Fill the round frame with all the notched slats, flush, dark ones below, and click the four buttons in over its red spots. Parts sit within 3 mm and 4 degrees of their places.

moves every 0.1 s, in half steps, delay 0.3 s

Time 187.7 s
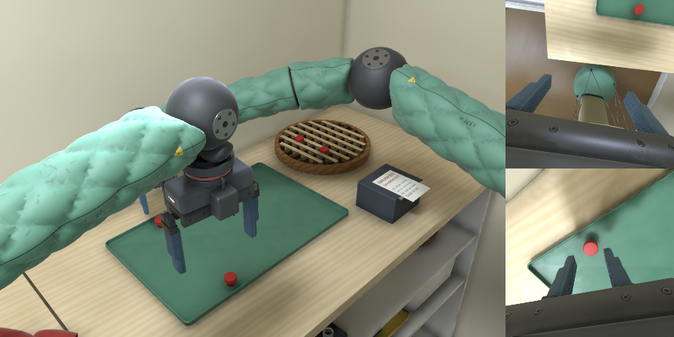C533 R436680484500600500592500540042e560594468 L483622383500600500581500559110e404585288

hold
hold
R506496501
hold
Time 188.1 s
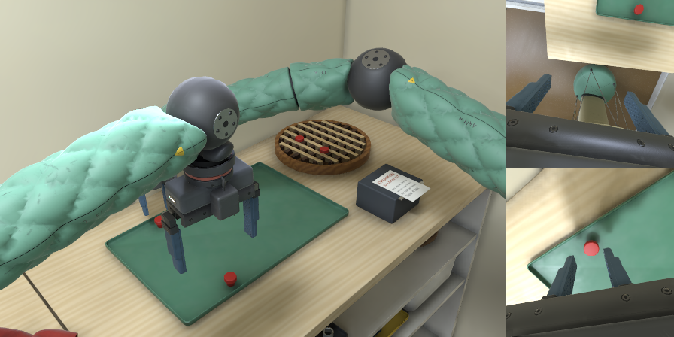C533 R436680484500600500592500540042e559594468 L483622383500600500581500559110e404585288

hold
hold
R504508499
R506522501
R506532501
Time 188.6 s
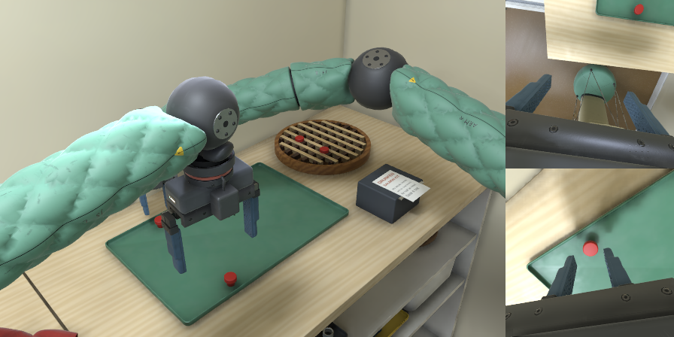C533 R436680484500600500592500540042e560594468 L483622383500600500581500559110e404585288

R504532501
R504524499
R504516499
hold
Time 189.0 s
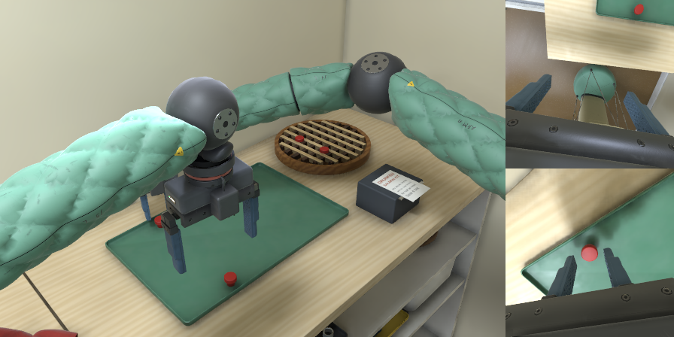C533 R437686484500600500592500540042e559597469 L483622383500600500581500559110e404585288

hold
R502496500
R502498500500500500460
R504498501500500500460
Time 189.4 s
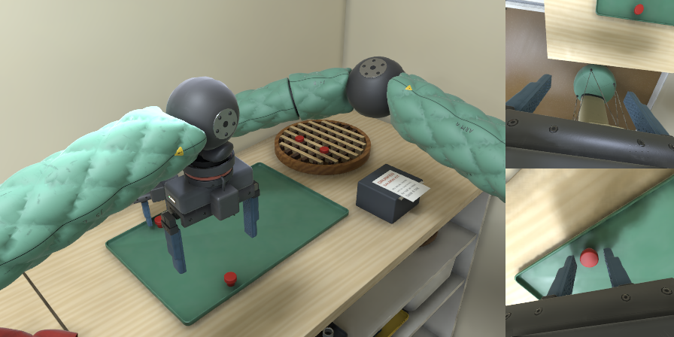C533 R437688484500600500592500540042e559598469 L483622383500600500581500559110e404585288

R504496499500500500460
R504496499500500502470
R502496498
hold
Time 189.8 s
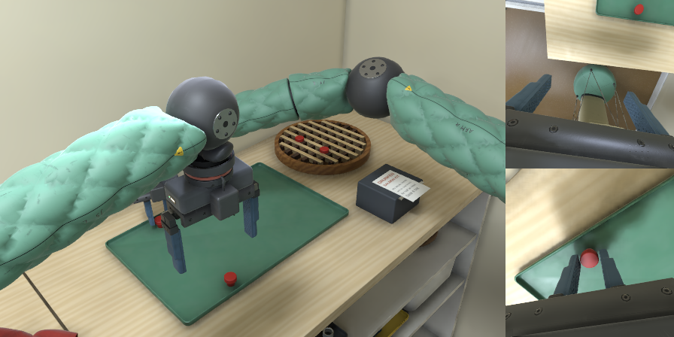C533 R437689484500600500592500540025e559598469 L483622383500600500581500559110e404585288

hold
hold
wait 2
R504482501
R506466501
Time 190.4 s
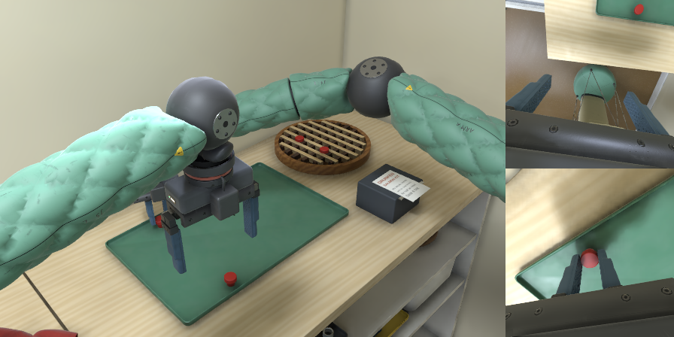C533 R437689484500600500592500540025e560598469 L483622383500600500581500559110e404585288

R515442510
R529430523
R556440552
R583462576e554488529
R599484591e563500535
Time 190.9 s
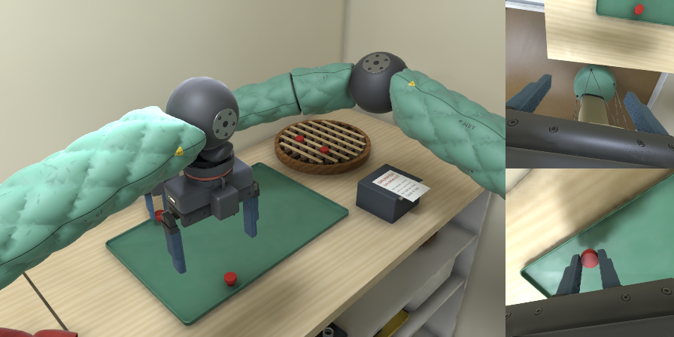C533 R438681486500600500592500540025e563593470 L483622383500600500581500559110e404585288

R599490591
R602498594
R599498591
R601496591
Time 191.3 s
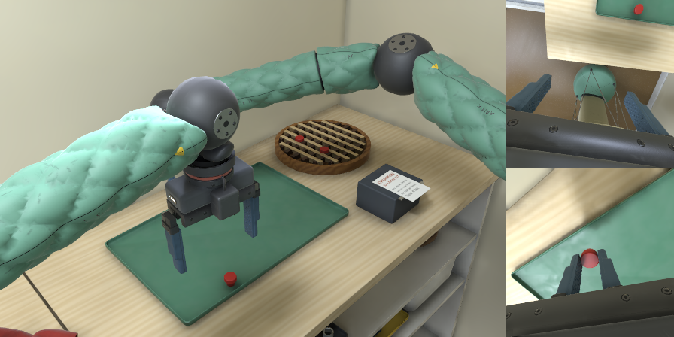C533 R452674499499600500592501540025e575589476 L483622383500600500581500559110e404585288

R599496591
R600496593e551518520
R601498591e548518518
R602496594e546518516
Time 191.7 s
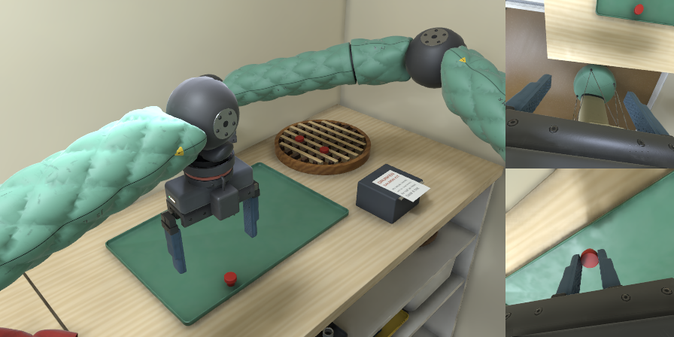C533 R472675518499600500592501540025e592590483 L483622383500600500581500559110e404585287

R602498594
R600496593
R598496593
R599498591
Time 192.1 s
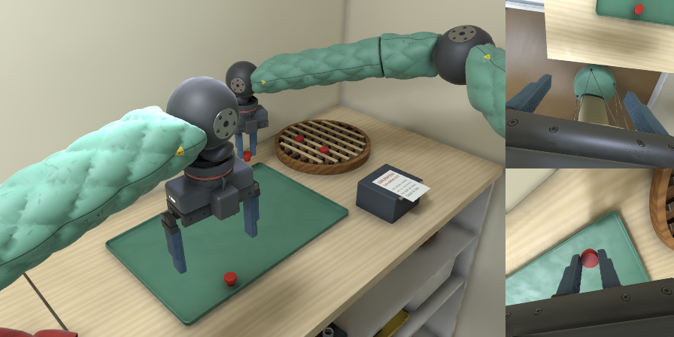C533 R492674537500600499592501540025e607591487 L483622383500600500581500559110e404585287

R601498591
R601498591e515526506
R599496591
R599496591502500498500
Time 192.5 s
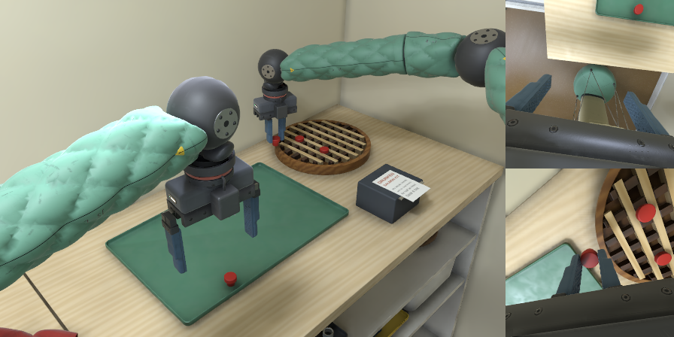C533 R512674556499600499592501540025e619594490 L483622383500600500581500559110e404585287

R593500586
R581506574
R566512557
R539518533
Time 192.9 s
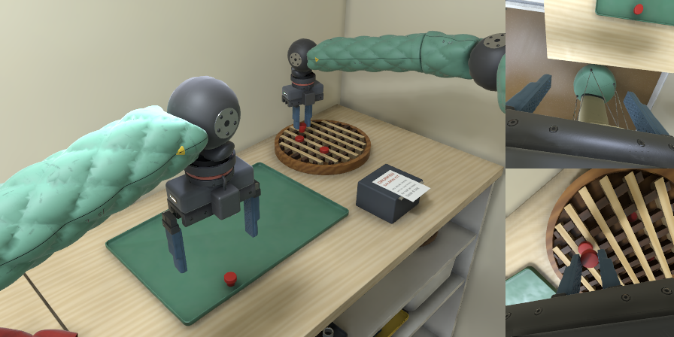C533 R535675578500600500592500540025e627598491 L483622383500600500581500559110e404585287

R515520510
R500514498
hold
hold
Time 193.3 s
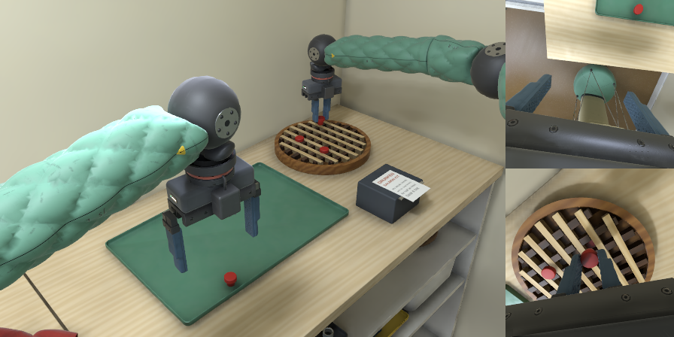C533 R546677588500600500592500540025e628602492 L483622383500600500581500559110e404585287

hold
hold
R500500498
R498504498
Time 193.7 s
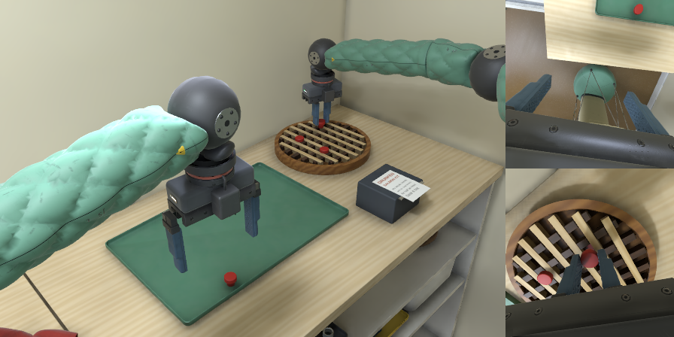C533 R546680588500600500592500540025e628603492 L483622383500600500581500559110e404585287

R499506496
R501506496
R503508496
R503508496
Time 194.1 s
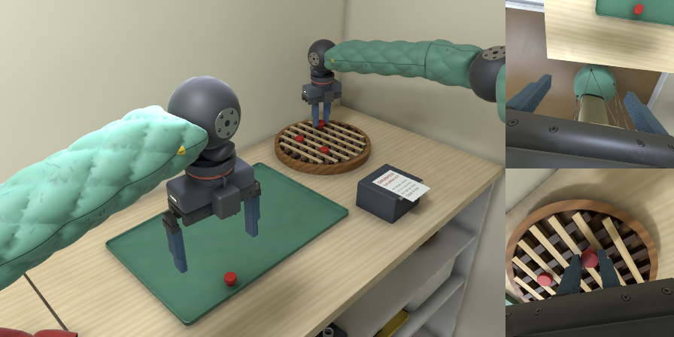C533 R546681588500600500592500540025e627604492 L483622383500600500581500559110e404585287

R501506496
R500502498
hold
hold
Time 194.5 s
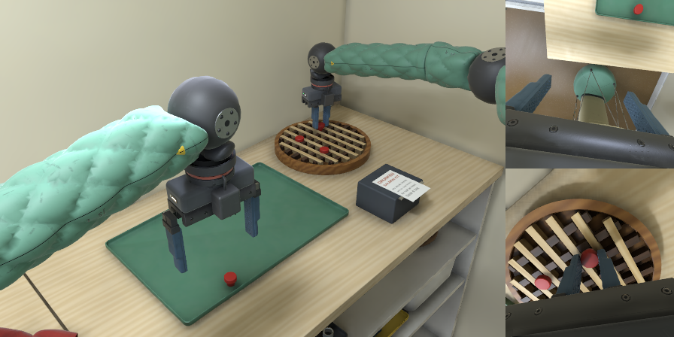C533 R546683588500600500592500540025e627605492 L483622383500600500581500559110e404585287

hold
R503500496
R503506496
R501508496
R501506496
R501504496
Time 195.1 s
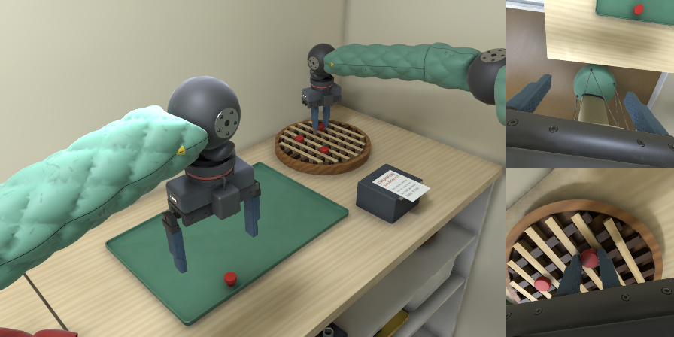C533 R546684588500600500592500540025e627605492 L483622383500600500581500559110e404585287

hold
R501498496
R501492496
R501490496
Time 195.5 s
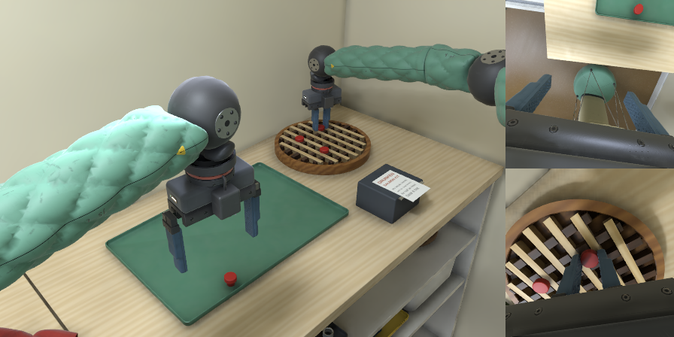C533 R546685588500600500592500540025e627606492 L483622383500600500581500559110e404585287

hold
hold
R501494494
hold
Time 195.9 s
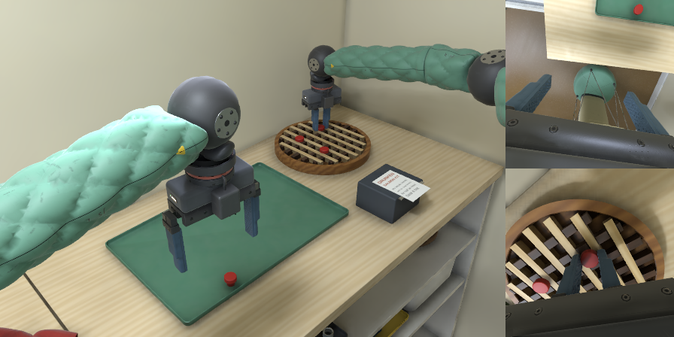C533 R546685588500600500592500540025e627606492 L483622383500600500581500559110e404585287

hold
hold
R501494494500500500511
hold
hold
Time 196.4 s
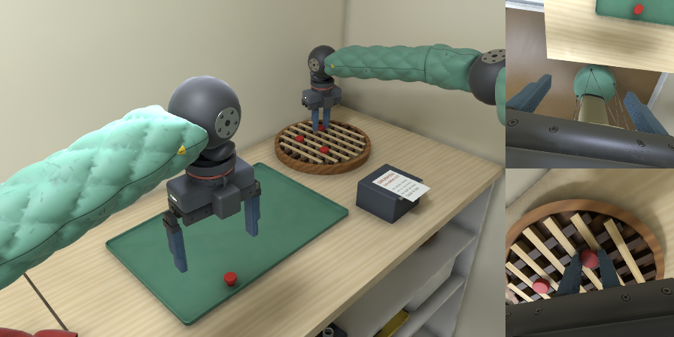C533 R546685588500600500592500540025e628605492 L483622383500600500581500559110e404585287

hold
hold
R500486500
R500470498
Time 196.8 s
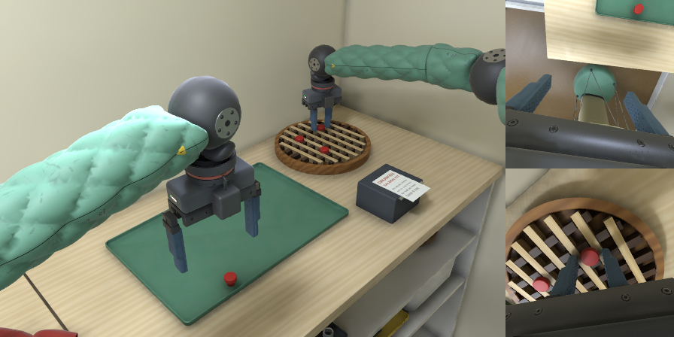C533 R546684588500600500592500540036e628605492 L483622383500600500581500559110e404585287

R490462472
R477466440500500500506
R462474407
R455484387
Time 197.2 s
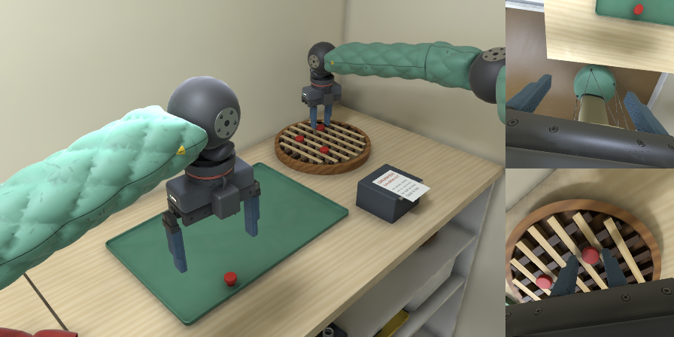C533 R545681588500600500592500540036e628604492 L483622383500600500581500559110e404585287

R451492379
R449496374e503480496
R449498376
R449498376
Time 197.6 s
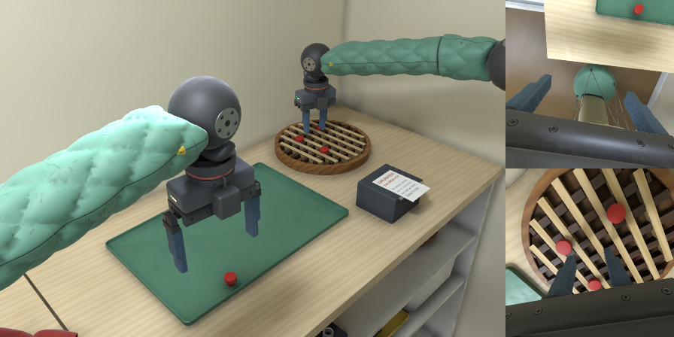C533 R538677569500600501592500540042e636598491 L483622383500600500581500559110e404585287

R449498374
R451498375e476488498
R449496374e466486499
R449496376e462488498
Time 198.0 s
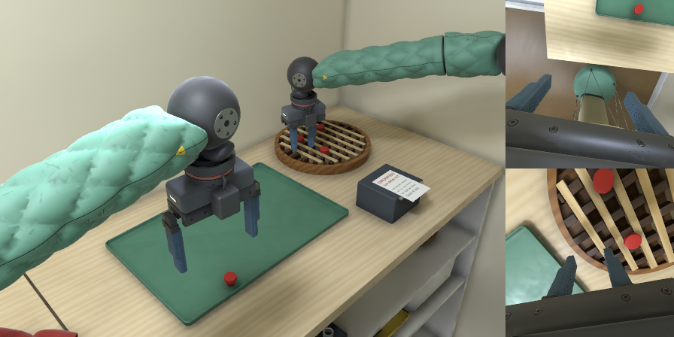C533 R526678541500600501592500540042e639592490 L483622383500600500581500559110e404585287

R449498374e456492499
R451498377e452492498
R451496377e446490497
R451498377
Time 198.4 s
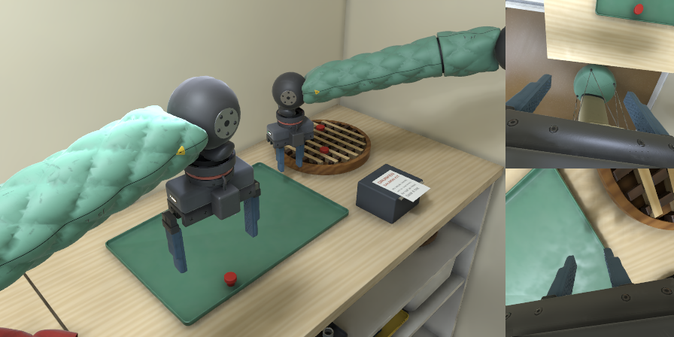C533 R517678519500600501592500540042e637588489 L483622383500600500581500559110e404585287

R451498377
R451498377
R451498377e426494492
R451498379e423488488
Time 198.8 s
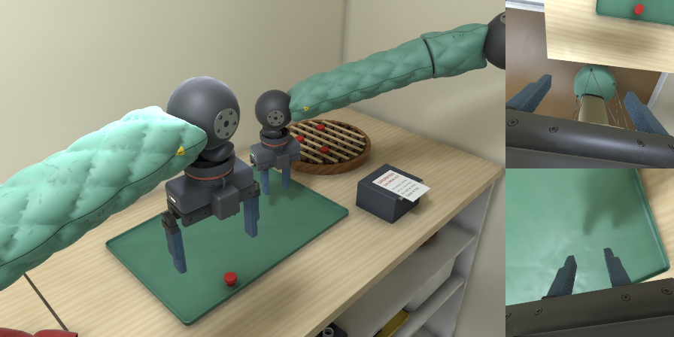C533 R506678494500600501592500540042e629584488 L483622383500600500581500559110e404585287

R451496377
R453496379
R455496379
R454498381
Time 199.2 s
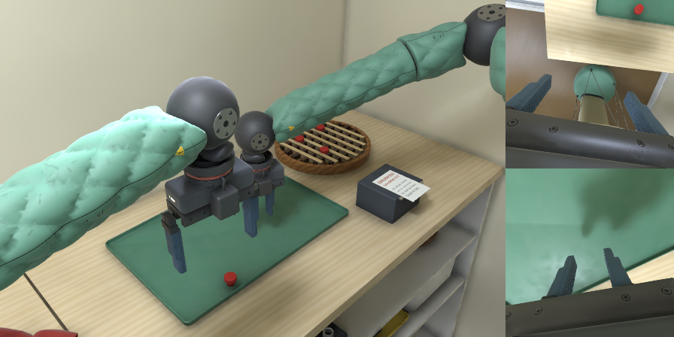C533 R496678469500600501592500540042e616581486 L483622383500600500581500559110e404585287

R460500396e420500479
R467502414e427500478
R479506442
R491512470
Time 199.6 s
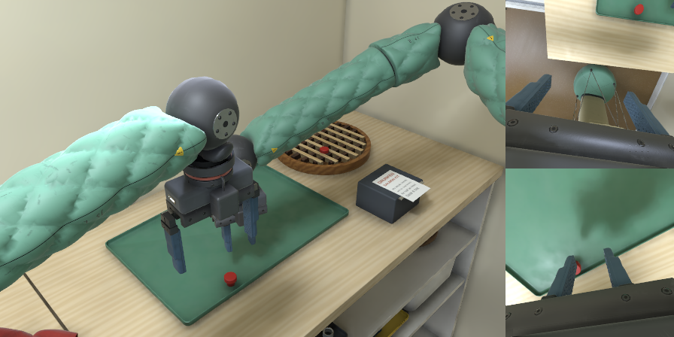C533 R485678442500600501592500540042e597578481 L483622383500600500581500559110e404585287

R500510490
hold
hold
hold
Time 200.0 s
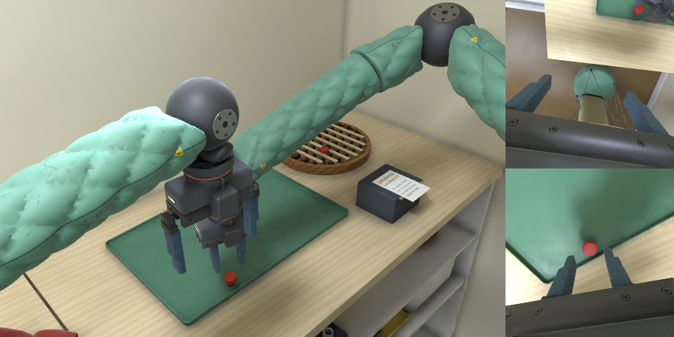C533 R481680434500600501592500540042e591577479 L483622383500600500581500559110e404585288

R502508498
R502520498
R502532498
R502532500
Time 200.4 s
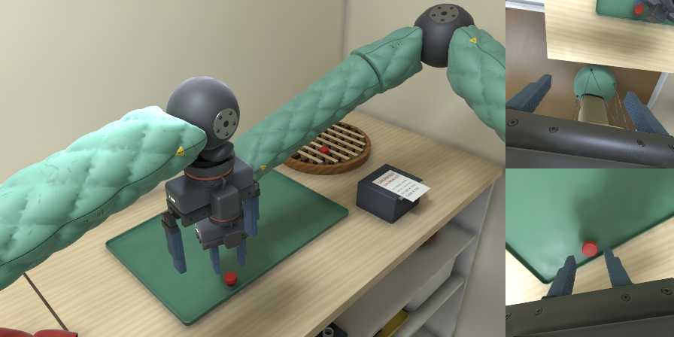C533 R481681434500600500592500540042e590578479 L483622383500600500581500559110e404585287

R504526501
R504514501
R504504499
R502500498
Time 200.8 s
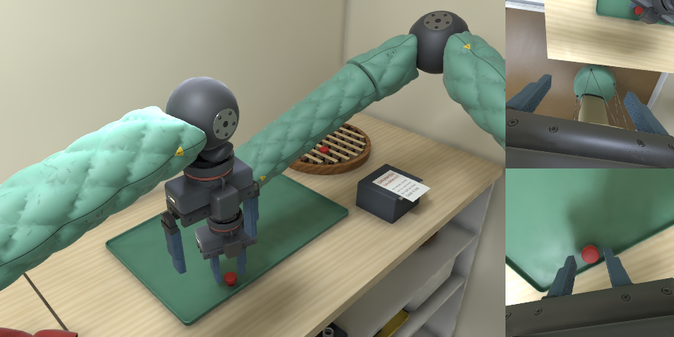C533 R481687434500600500592500540042e589581480 L483622383500600500581500559110e404585288

hold
R502498500500500500460
R502496500500500500460
R502496498500500500460
R502496498500500500472
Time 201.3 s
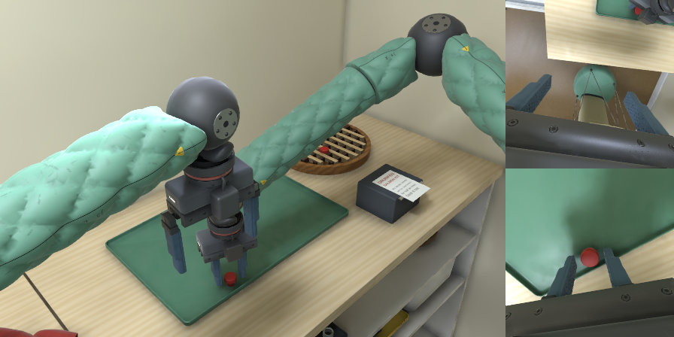C533 R482688434500600500592500540042e588582480 L483622383500600500581500559110e404585288

hold
hold
hold
hold
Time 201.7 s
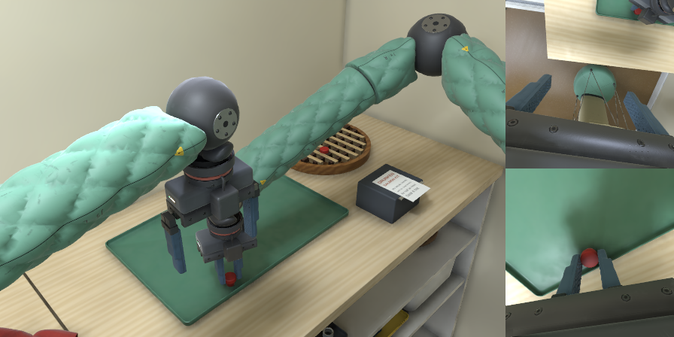C533 R481688434500600500592500540025e588582480 L483622383500600500581500559110e404585288

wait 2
R504486501
R504470501
R511444510
R518430525
R537440559e557482513
R556464590e576496520
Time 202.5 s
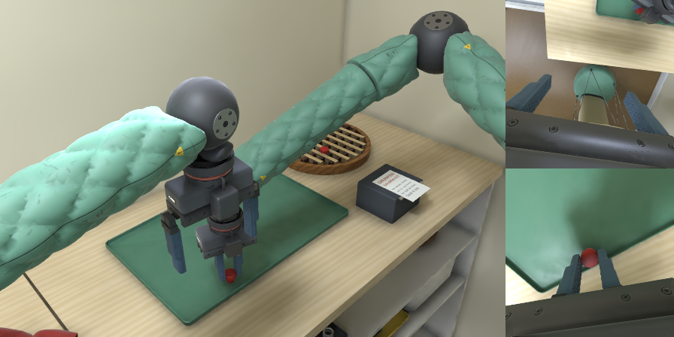C533 R482685434500600500592500540025e589581480 L483622383500600500581500559110e404585288

R569482610e587508524
R569494612
R567496610
R567496612
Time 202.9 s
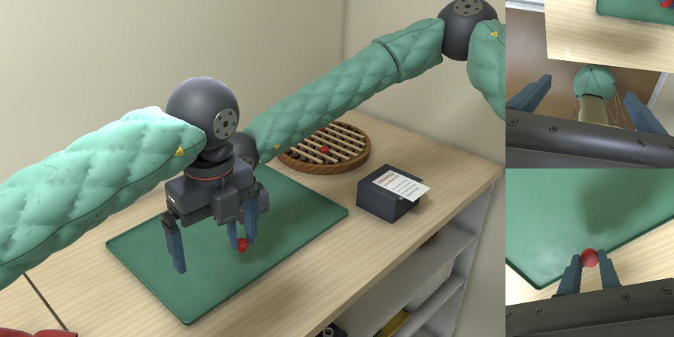C533 R492675451500600500592500540025e607576483 L483622383500600500581500559110e404585288

R569498612e575522514
R571498613e571518509
R570498608
R567496610
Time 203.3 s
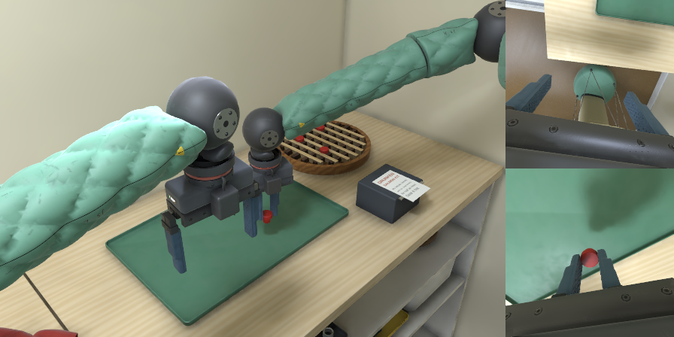C533 R503674471500600500592500540025e621579486 L483622383500600500581500559110e404585287

R569498612
R569498614e550522504
R569498612e542520503
R567496610e536520502
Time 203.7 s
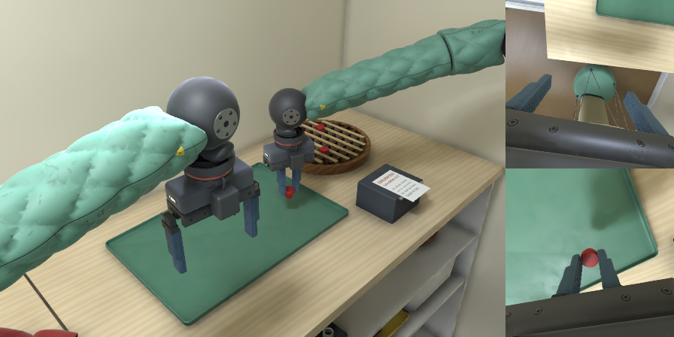C533 R519674497500600500592500540025e641584488 L483622383500600500581500559110e404586287

R569496610e532524501
R567496610e524524502
R567496610e518524503
R566496608e510522504
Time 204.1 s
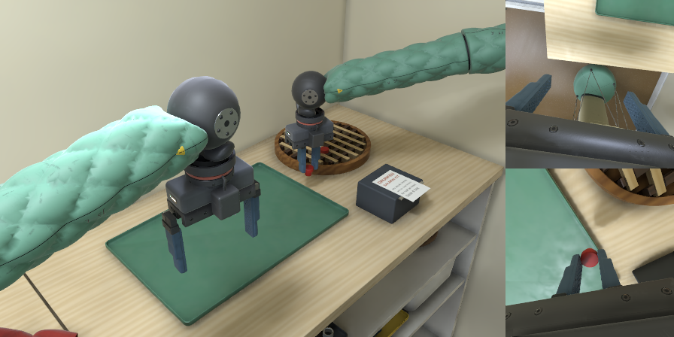C533 R533675521500600500592500540025e652587488 L483622383500600500581500559110e404585287

R569496612e503522505
R566496608e497524506
R566498608e489522506
R561500601
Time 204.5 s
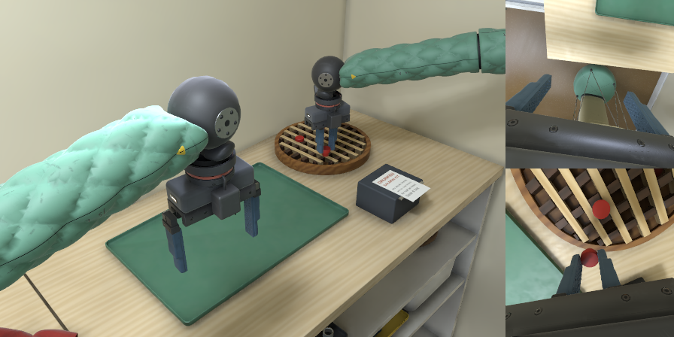C533 R545674541500600500592500540025e657590488 L483622383500600500581500559110e404585287

R552504589
R541510569
R524518538
R508518511
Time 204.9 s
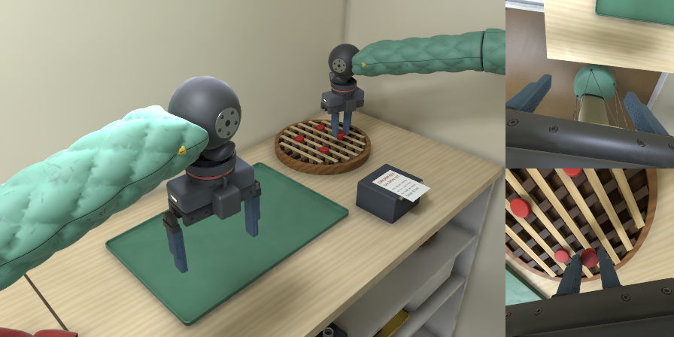C533 R558675563500600499592500540025e658593488 L483622383500600500581500559110e404586287

R500512498
hold
hold
hold
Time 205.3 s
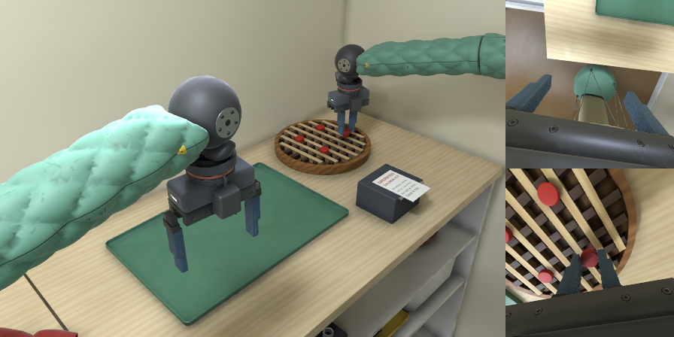C533 R562679571500600500592500540025e657597489 L483622383500600500581500559110e404585287

hold
hold
R497494495
hold
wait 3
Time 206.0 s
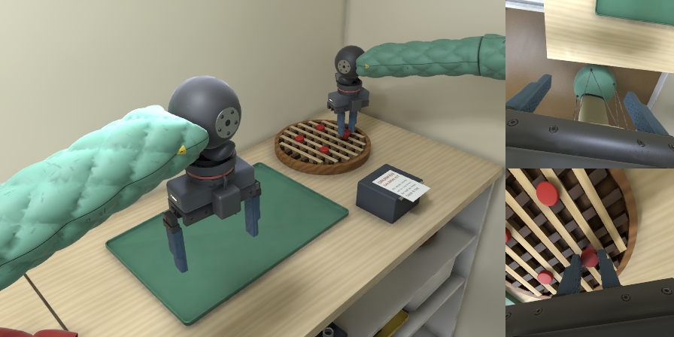C533 R562679570500600500592500540025e657597489 L483622383500600500581500559110e404585287

R498500498
R498506498
R500508498
R500506498
R500506498
